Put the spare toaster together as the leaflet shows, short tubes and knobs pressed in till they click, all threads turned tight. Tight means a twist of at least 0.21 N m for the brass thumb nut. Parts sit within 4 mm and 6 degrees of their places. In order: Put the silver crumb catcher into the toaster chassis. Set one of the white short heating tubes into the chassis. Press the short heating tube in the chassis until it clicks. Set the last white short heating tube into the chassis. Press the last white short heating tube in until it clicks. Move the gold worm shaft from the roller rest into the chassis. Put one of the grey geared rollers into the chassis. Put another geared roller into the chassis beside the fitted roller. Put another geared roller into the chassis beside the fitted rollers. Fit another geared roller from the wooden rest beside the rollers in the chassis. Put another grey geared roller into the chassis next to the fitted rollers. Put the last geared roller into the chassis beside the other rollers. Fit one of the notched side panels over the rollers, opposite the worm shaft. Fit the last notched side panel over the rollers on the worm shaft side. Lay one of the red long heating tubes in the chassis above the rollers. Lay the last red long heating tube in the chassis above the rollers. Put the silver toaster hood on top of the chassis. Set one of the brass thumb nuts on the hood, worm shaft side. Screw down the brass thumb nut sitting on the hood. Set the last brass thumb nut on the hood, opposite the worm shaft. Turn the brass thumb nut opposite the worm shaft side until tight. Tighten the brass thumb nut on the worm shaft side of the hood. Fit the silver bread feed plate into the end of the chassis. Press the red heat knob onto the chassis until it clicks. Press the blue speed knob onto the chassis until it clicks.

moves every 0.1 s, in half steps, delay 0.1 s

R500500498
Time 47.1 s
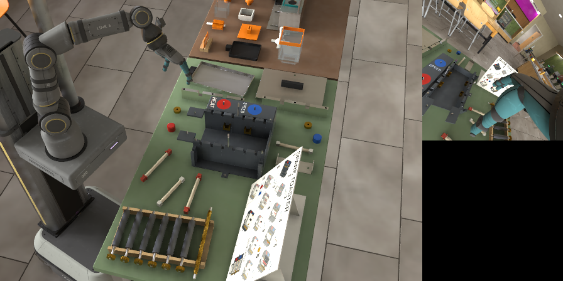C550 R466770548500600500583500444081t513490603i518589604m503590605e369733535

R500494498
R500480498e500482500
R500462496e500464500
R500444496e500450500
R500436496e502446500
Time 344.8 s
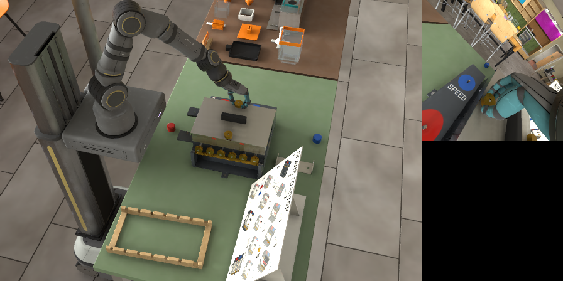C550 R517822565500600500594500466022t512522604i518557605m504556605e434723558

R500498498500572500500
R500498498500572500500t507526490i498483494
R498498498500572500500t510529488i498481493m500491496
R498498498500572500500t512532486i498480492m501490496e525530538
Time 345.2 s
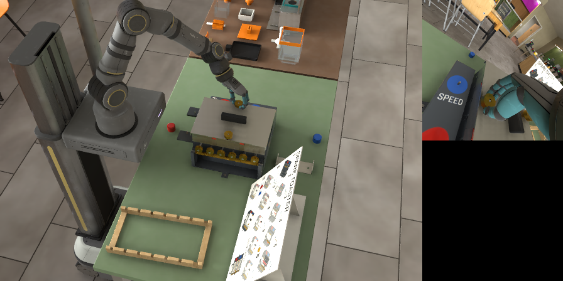C550 R517822565500600500574500432019t507523604i519555605m503555605e437725563

R498498498500572502500t514533485i498479491m501489496
R500498498500572502500i497479491
R500498498500572502500t516532485
R500498498500572500500
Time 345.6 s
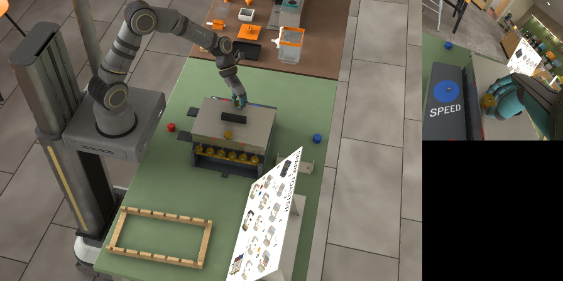C550 R517822565500600500541500409018t505524603i521554605m504555605e441730569

R498498498500560500500t518533484m500488495
R498498500500546500500
R498498500500534500500t520533483
R498498500500528500500
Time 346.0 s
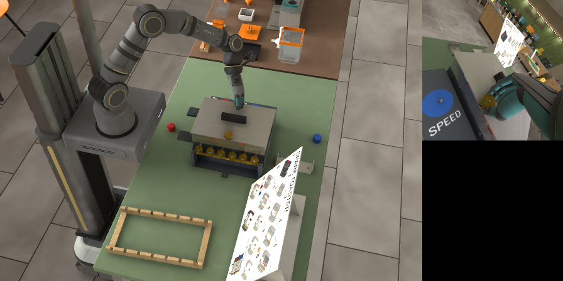C550 R517822565500600500508500400018t504524603i518555605m504555605e446736572

R500498498500496500500
Rt521533483i499478491
hold
hold
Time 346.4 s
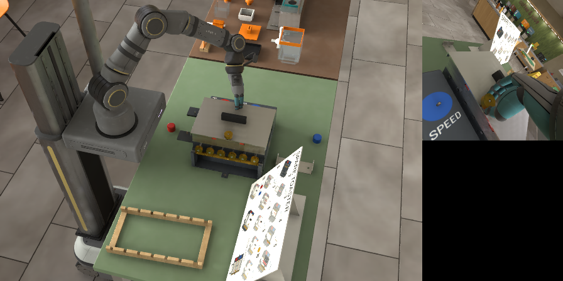C550 R516822565500600500504500400018t506524603i519555605m504555605e447736573

Rt519533483i494476489m499490496
R504500498500500500500
Ri494475488m500494497
Ri498475489
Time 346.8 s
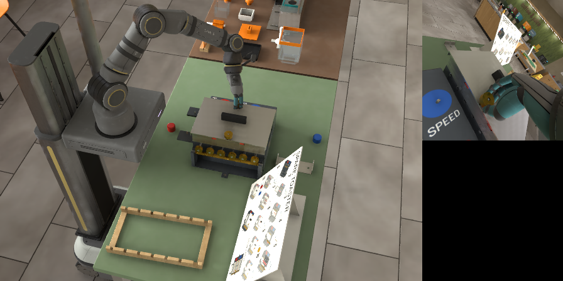C550 R515822565499600499505499400016t510524604i516556605m503549603e446736573

Ri501476490m501499500
hold
Rt503530485i496477491m500498499
Rt501531485i491479491
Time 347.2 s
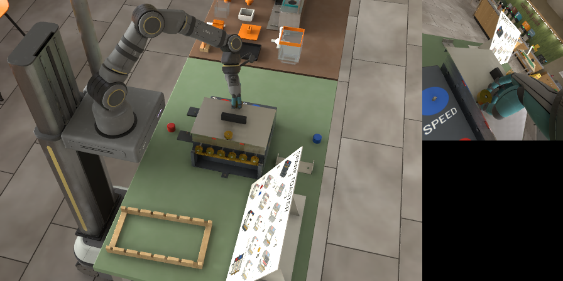C550 R513822565499600499504499400014t516524604i526555605m504547602e446736573

hold
Rt504519493i496486496
Rt504502500i503496500m500500501
Rt504498501i504500500m500501501
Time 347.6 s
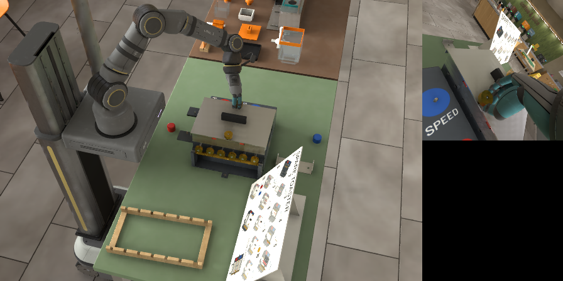C550 R515822565499600499504499400013t510526603i520557605m503546601e446736573

Rt504498500i504500499m500502500
Rt504498500i502501499m500503500
Ri502502500m500503500
Rt502494500i499507500m500511501
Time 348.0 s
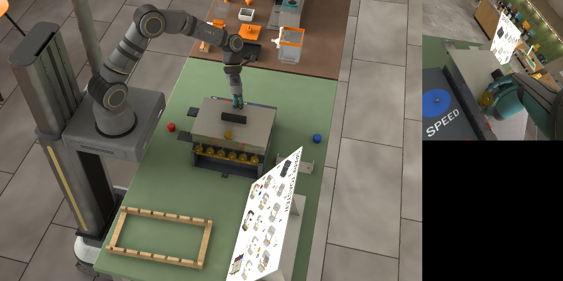C550 R515822565499600499504499400020t512521604i525558605m503549602e446736573

Rt501491500i496507500m500516502
Rt501491500i495504500m501517502
Rt500496500i495501500m501509501
Rt499500500i496500500m501501501
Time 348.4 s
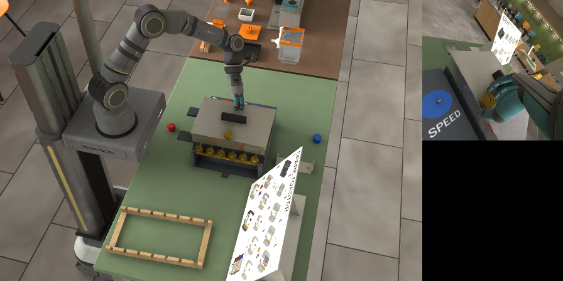C550 R516822565500600499505499400040t514513604i521565605m503566605e447736573

hold
hold
hold
Rm500499500
hold
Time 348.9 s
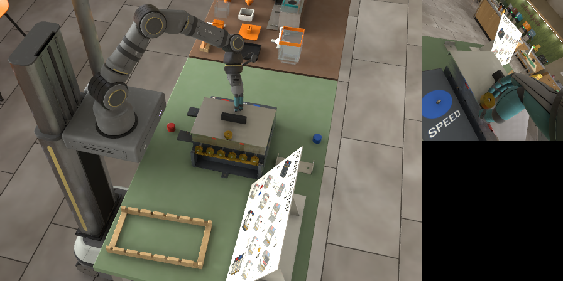C550 R516822565500600499505499400039t513513604i518565605m504565605e446736573

R498500496
hold
hold
R500498498
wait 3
R506498498502454500500
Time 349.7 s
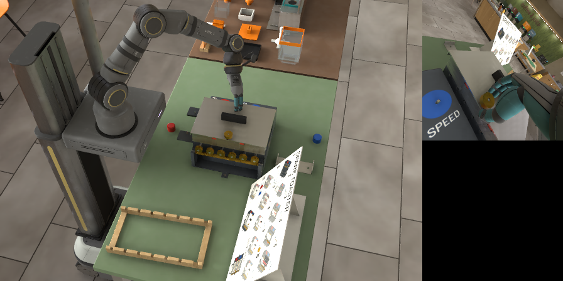C550 R516822565500600499505499400039t513513604i518565605m504565605e446736572

R512498498502408500500
R510496500502374500500
R506498500502360500500
R500498502502358500500
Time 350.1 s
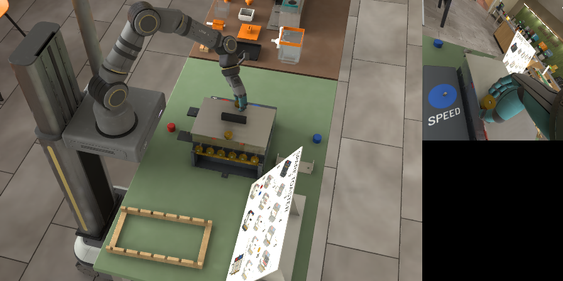C550 R517822565500600500543500409039t513513604i518565605m504565605e441730569

R498500500502360500500
R496500502502382500500
R498500500500408500500
R500498500500428498500
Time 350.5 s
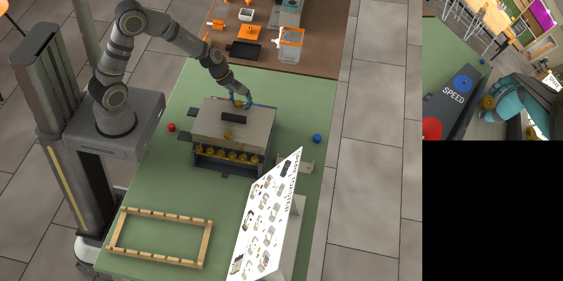C550 R517822565499600500594501465039t513513604i518565605m504565605e434723559

R500500500502436500500
R500500498502440500500
R502500496502442500500
R502498498500444498500
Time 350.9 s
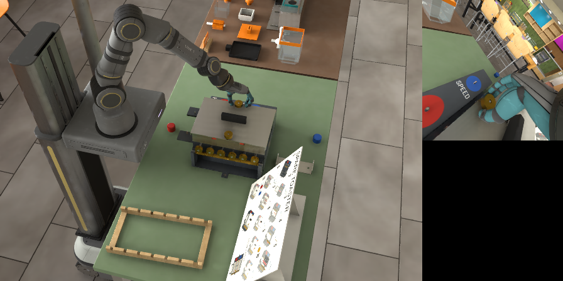C550 R517822565498600500600502504039t513513604i518565605m504565605e435722550

R502496498500446498500e518514400
R502496500502446498500
R502494498502448500500e516530398
R502494498502460498500
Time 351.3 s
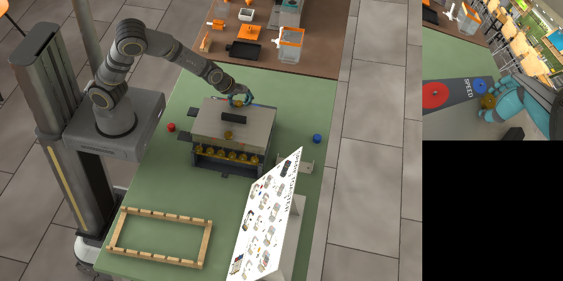C550 R517822565499600499594501534039t513513604i518565605m504564605e438724534

R502494498
hold
hold
hold
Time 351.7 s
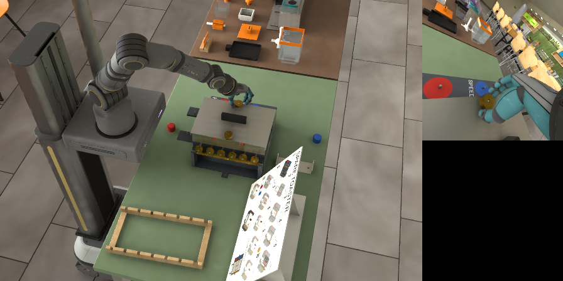C550 R517822565500600500587500550039t513513604i518565605m504564605e439727525

hold
R498500500
R496500500t500502500i500497500m500497500
Rt500505500i500495500m500495500
Rm500495500
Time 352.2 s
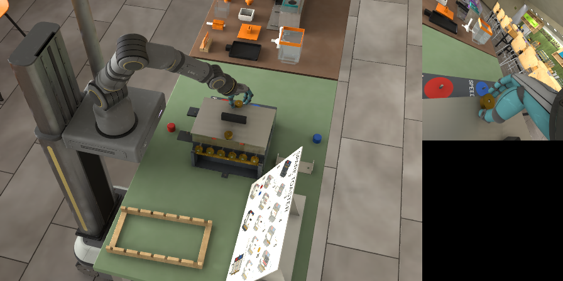C550 R517822565500600500587500550036t513514604i518564605m504563605e439727524

Rt500504500i500495500m500495500
Rt500503500i500495500m500495500
Rt500503500i500495500m500495500
Rt500504500i500495500m500495500
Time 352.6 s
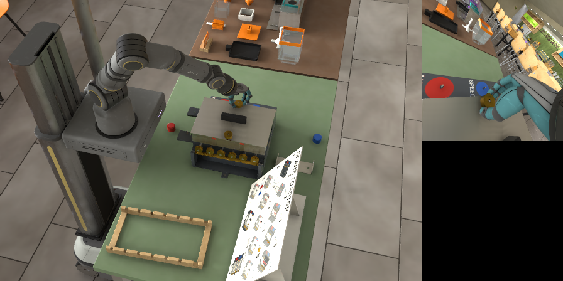C550 R517822565500600500587500550026t513519604i518557605m504557605e439727524

Rt500499500i499500500m500497500
Rt501514497i499491497m500496498
Rt503529490i499481493m500491496
R500500498500504502500t505539482i499474489m500487494
R500502498500522502500t504537482i499475489
R500502500500542502500t505538481i498473488m501486494
R500500500500554500500
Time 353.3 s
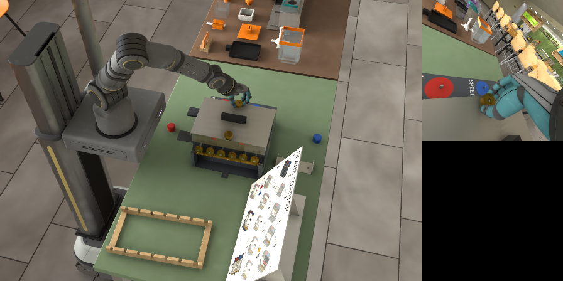C550 R517822565499600500589501545019t512522604i518555605m503553605e439725530

R500500500500556498500
R500500498500554498500
R500498498500552498500e478494596
R500498496500554500500t513538481
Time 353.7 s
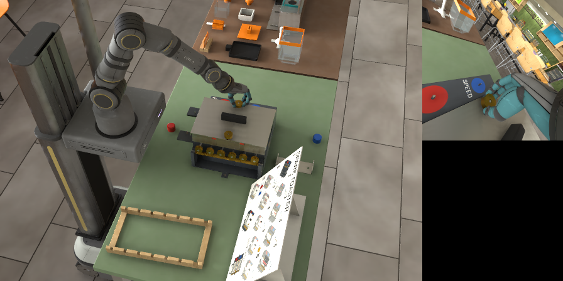C550 R517822565499600500599501516018t506522604i520553605m504554605e435722548

R500498496500558500500
R500498496500564500500t517537481i496477489m500484493
R500498494498562498500
R500496494498552498500t521537481m499483492
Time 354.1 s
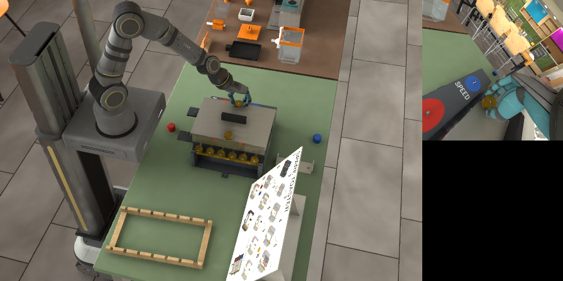C550 R517822566499600501599501489017t501524603i521551605m505555605e433722557

R500498498500498500500t524537481m499482492
Rt526537480
R498498496
Rt526538479m500483492
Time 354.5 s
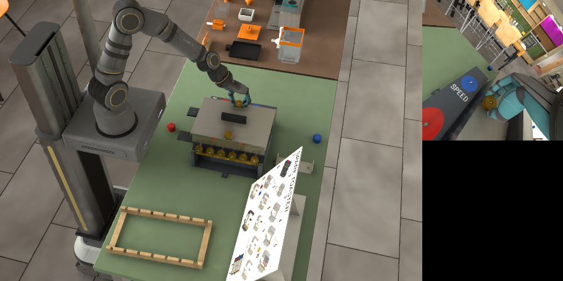C550 R517822566500600501598501480017t500523602i519551605m504555605e433723561

hold
Rt522537482m500485493
Rt512517496i498490497m501493498
Rt500499500i500501500m501500500
Rm501501500
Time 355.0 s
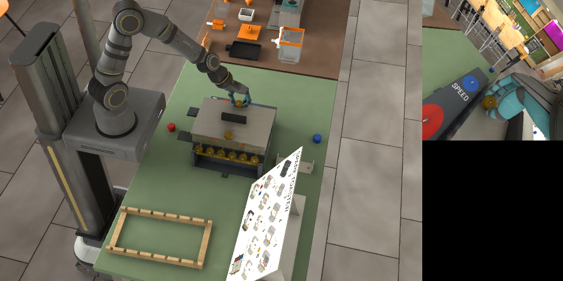C550 R517822566500600501599501483018t501523603i520551605m503555606e433723560

Rt501498500i500501500m500501500
Rt501498500i500501500m500502500
Rt501496500i500503500m500503500
Rt507491501i499510500m500509499
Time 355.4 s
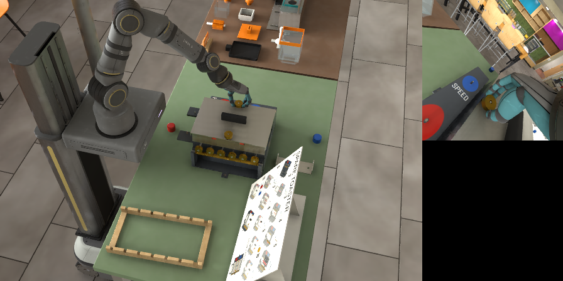C550 R517822566499600501598501482023t500520603i520554605m504558606e433723560

Rt509493501i498513499
Rt509496502i498509500m499504500
Rt506500501i499503500
R500486498m500499500
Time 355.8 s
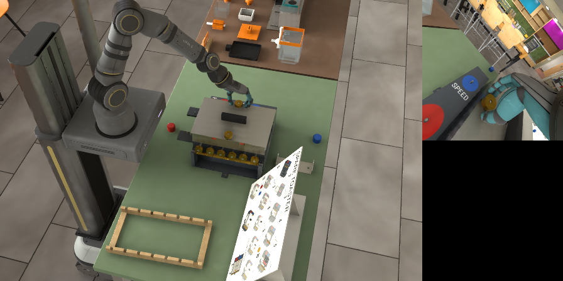C550 R517822566499600501598501482040t508513604i518566605m504565605e433723560

R500466496t502500500m500501499
R496446484500508500500
R491436466500516500500t501499500m500501500
R481444432500532500500
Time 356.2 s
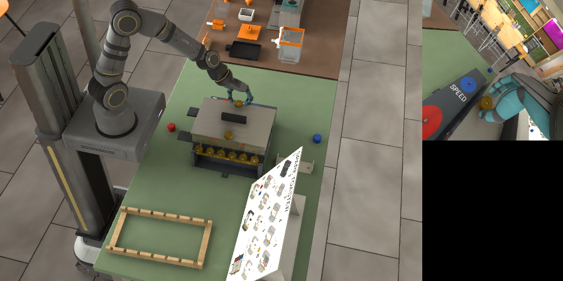C550 R517818565499600501598501481039t512514604i518565605m503565605e431721557

R474462400500546500500
R466480373500558500500
R463492359500566500500
R464502365498564500500
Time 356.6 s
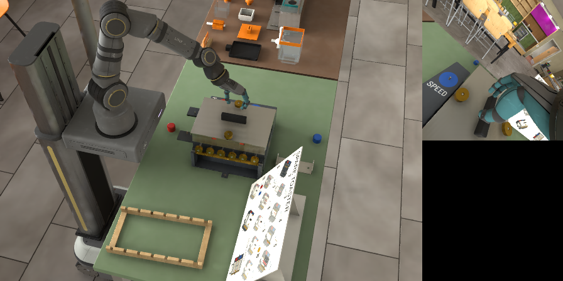C550 R512810549500600501590501455040t512513604i518565605m504566605e423718550

R468508381498556500500
R478520414498540500500
R485530446498524500500
R493528472
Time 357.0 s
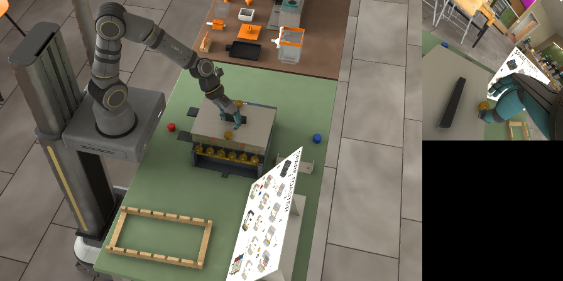C550 R508811532500600501574500432040t512513604i518565605m504566605e423718549

R498518488500506502500
hold
hold
R500500500
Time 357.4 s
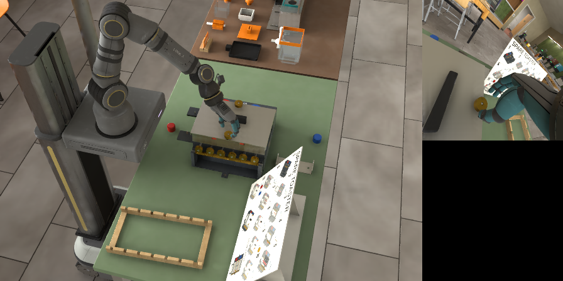C550 R507815528500600501570501428040t512513604i518565605m504566605e426718550

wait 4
R502500500
hold
hold
hold
R500512498t500501500m500499500
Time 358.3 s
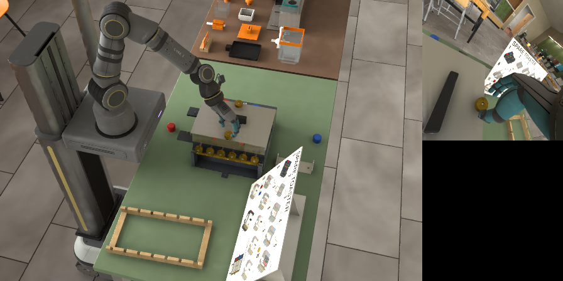C550 R507815529499600501570501428040t512513604i518565605m504566605e426719550

R498526498
R498536498
R498536498
R500526498
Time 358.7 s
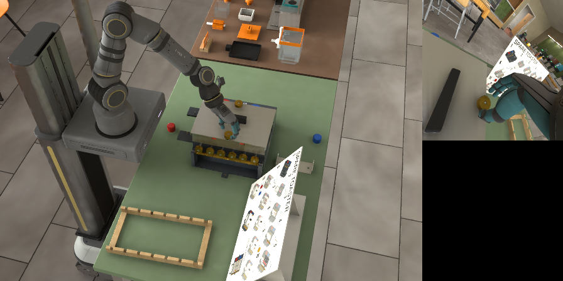C550 R507818529499600501570501428039t512514604i518565605m504565605e428719552

hold
hold
Rt500503500i500498500m500497500
Rt500505500i500495500m500495500
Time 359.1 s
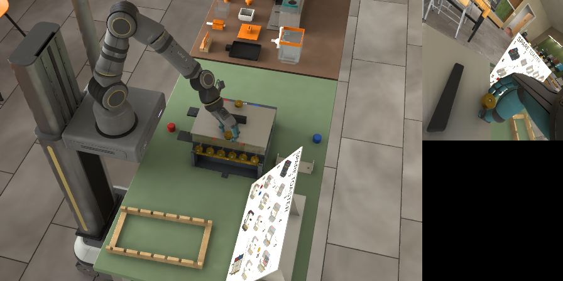C550 R507822529499600501570501428039t512514604i518565605m504565605e430720554

Rm500495500
Rt500504500i500495500m500495500
Rt500504500i500495500m500495500
Rt500504500m500495500
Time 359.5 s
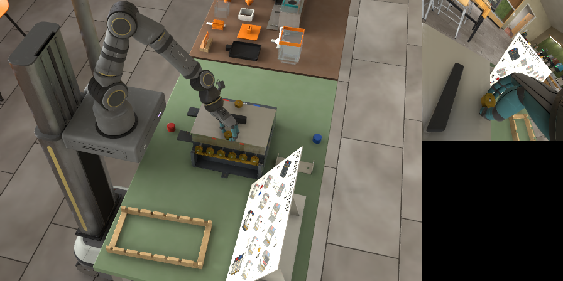C550 R507822529499600501570501428028t512519604i518560605m504559605e430720554

Rt500504500i500501500m500499500
Rt500501500i499499500m500499500
Rt501513497i499490498m500495498
Rt503526490i499481494m500490496
R500500498500504500500t504534484i499476490m500486494
R498500498500522500500t504532485i499478491
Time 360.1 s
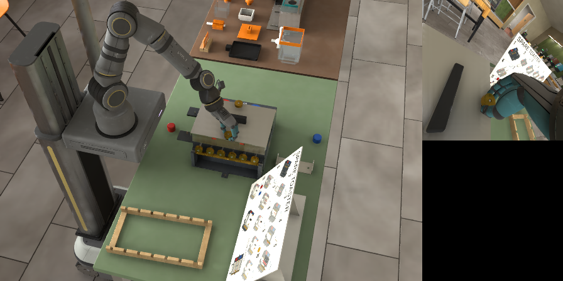C550 R507822529499600501570501428021t513523604i518557605m503557605e431720554

R500498496500546500500t504532485i499477491m501486495
R498498496498562500500
R500498496498570500500
R498500498500572500500
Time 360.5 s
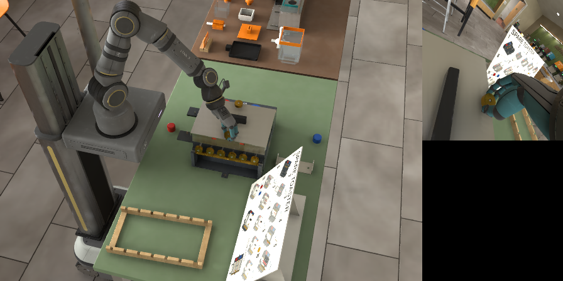C550 R507822529500600500551500414019t510523604i521555605m503556605e434723558

R498500498500574500500t509533485
R496500498500574500500
R498498498500574502500t513533484
R498498498500574502500
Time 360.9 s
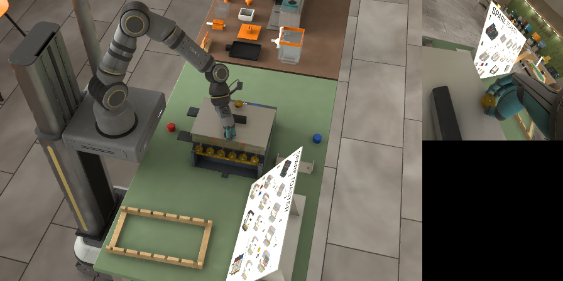C550 R507822528500600500512500401017t505525603i521554605m504555605e440727562

R498498500500572502500t517532484
R500498500500558500500
R500498500500544500500t520531485i495479491
R500498500502532500500
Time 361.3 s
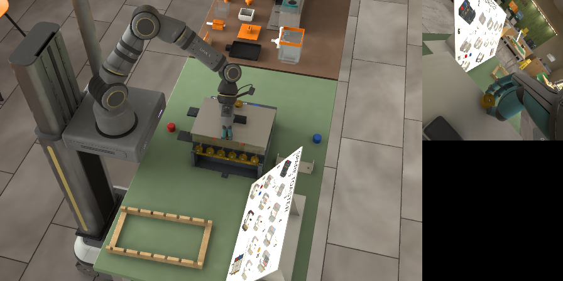C550 R506822528499600500478500402014t502527602i522554605m503554605e445731564

R502498498502528500500t522530485i492478490
R506498496502526500500t521529485i489477489
R506498496500526500500t522529485i489476488
R504498498500540500500t523530484i492475488
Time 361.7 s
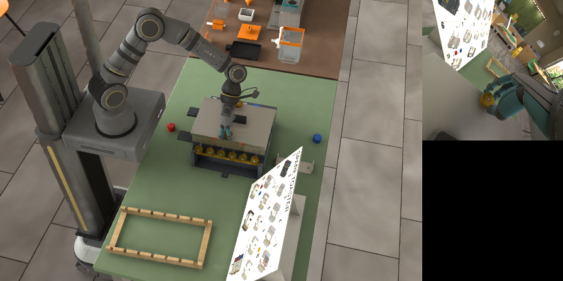C550 R506822529499600500460500408013t504528602i522555605m503551604e449734564

R508498498500550500500i498475489m500494497
R510498496500542500500
R512498496500526498500
Rt509528486i503476490m500494499
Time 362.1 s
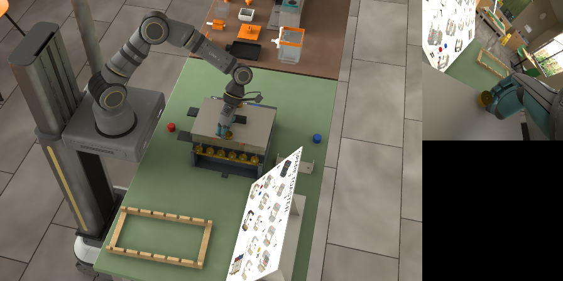C550 R505822530498600500440499420005t508532602i513554605m503545601e453737564

hold
R514496488
Rt511523488i502474489m501496499
R504502496500500500500
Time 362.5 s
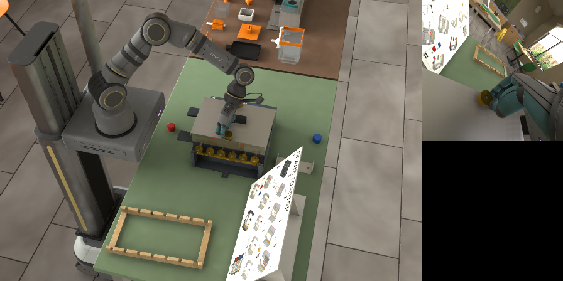C550 R505822530499600500437499423000t504537600i515554605m503543602e453738564

hold
hold
Rt510520489i499476489m500490495
hold
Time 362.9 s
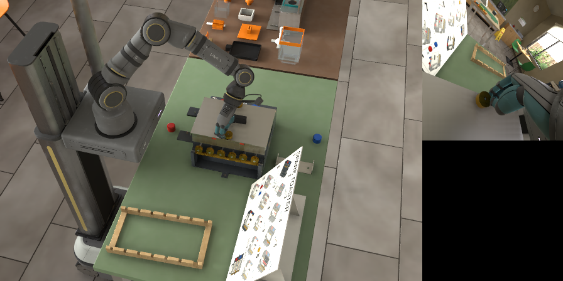C550 R504822529498600500436498424000t509545598i517548604m504549605e453738564

Rm500486493
Rt507514492i499478489
Rt506511494i499480490m500486493
Rt504496502i500491496m500495496
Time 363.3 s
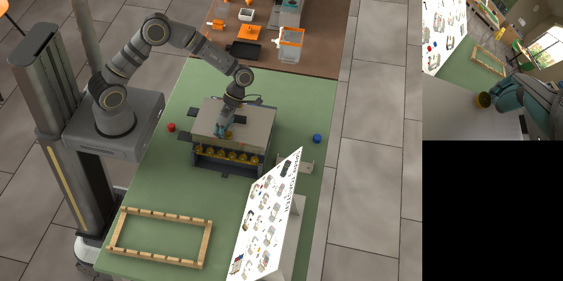C550 R503822529498600500435498424000t510549596i517548605m504550606e453738564

Rt503475508i501508500m500508499
Rt503465508i501516500m500514499
Rt503461509i500517501m500513500
Rt505456508i500511500m501508500
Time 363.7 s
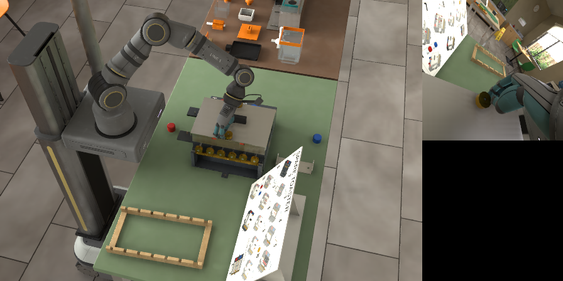C550 R504822529498600500436498424000t509547596i518555605m503556605e453737564

Rt508455506i500503500
Rt511453504
R516508508t514451502
Rt516449500
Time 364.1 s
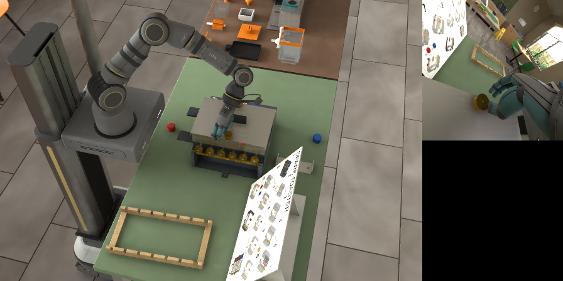C550 R503821528498600500436498423018t506534600i518565605m504564605e453737564

Rt518449498
Rt520450497
Rt519451496
Rt517453496
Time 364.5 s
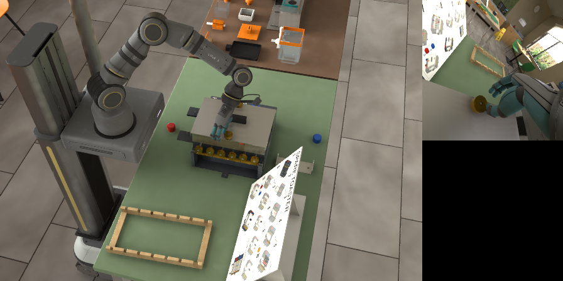C550 R502820527498600500436498423023t507529603i518565605m504564605e452736564

Rt515454497
Rt514455497
R524514514500494498500t514456497
R528512513500460496500t514457498
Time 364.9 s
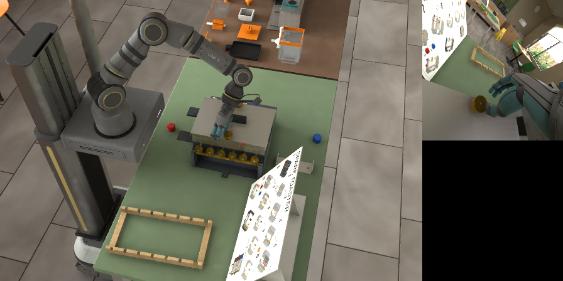C550 R502820527498600500436499423022t506529603i518565605m504564605e452736564

R532510509500416496500t514458498
R532510507500380496500t514460499
R526508510500362496500t514462499
R522510514500356498500t515466499
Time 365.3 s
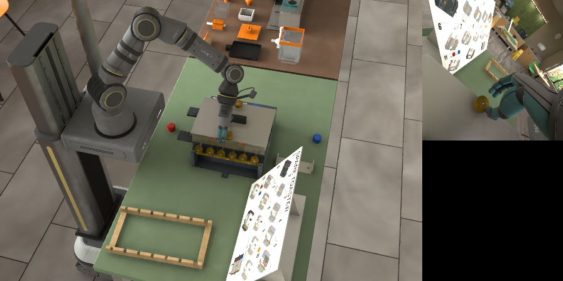C550 R505821527499600500476500403033t504519604i518565605m504564605e447732564

R506506504498354500500t506498499
R496500502500354500500t499515502
R496500504502356500500t497517502
R496502506502384500500t498512501
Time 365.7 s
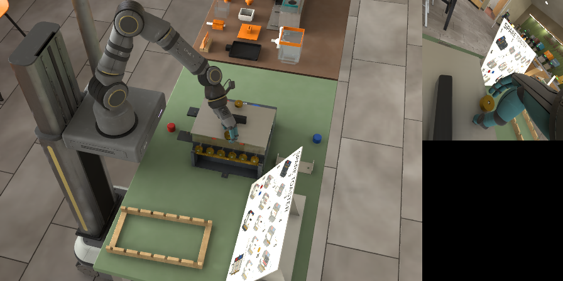C550 R507821528500600499555499416047t516505604i518565605m504564605e434723558

R496502504502422500500t497506500
R498502502500452500500
R500500500500468500500
R502498500500472500500
